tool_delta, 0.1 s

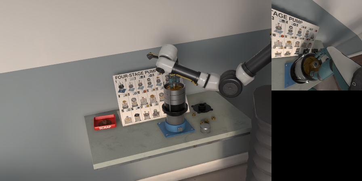R 144 601 1338, 0 100 0, 44 0 90, 52, tips 15 13 124, 24 80 125, 6 80 125, -10 40 65, -22 39 58. Base. Camera 880, -4 43 90, 100 9 0

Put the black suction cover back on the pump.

R500499488500500492500t499499500i500500500m500500500r500500500l500500501 B500500500
